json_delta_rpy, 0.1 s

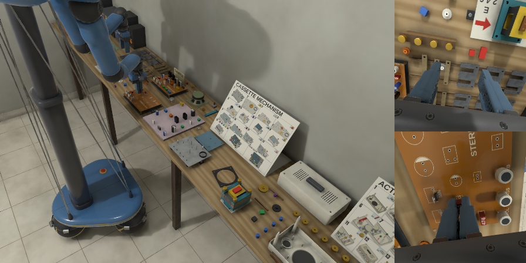R 391 92 35, 0 0 -100, -100 -2 0, 8. L 446 369 180, 0 0 -100, 0 100 0, 60. Base. Camera -253 -1360 1068, 46 60 -65, 82 -58 4

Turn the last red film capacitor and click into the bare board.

{"right": {"position": {"x": 0.1, "y": 0.0, "z": -2.9}, "grip": 0.00}}
